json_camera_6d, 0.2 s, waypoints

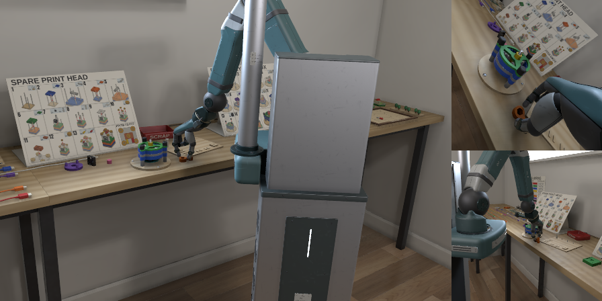R -147 13 1565, -5 94 33, -83 -22 51, 17, tips 14 24 124, 16 67 125, 7 45 63. Base. Camera 558, 4 -94 -33
{"arm": {"position": [-0.147, 0.013, 1.565], "rotation": [-0.550, 0.251, -0.797, -0.834, -0.218, 0.507], "gripper": 0.017, "thumb": [0.014, 0.024, 0.124], "index": [0.016, 0.067, 0.125], "middle": [0.007, 0.045, 0.063]}, "base": [0.000, 0.000, 0.000]}

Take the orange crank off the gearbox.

{"arm": {"position": [-0.145, -0.007, 1.557], "rotation": [-0.551, 0.254, -0.795, -0.833, -0.217, 0.509], "gripper": 0.017, "thumb": [0.015, 0.024, 0.124], "index": [0.016, 0.069, 0.125], "middle": [0.007, 0.044, 0.068]}, "base": [0.000, 0.000, 0.000]}
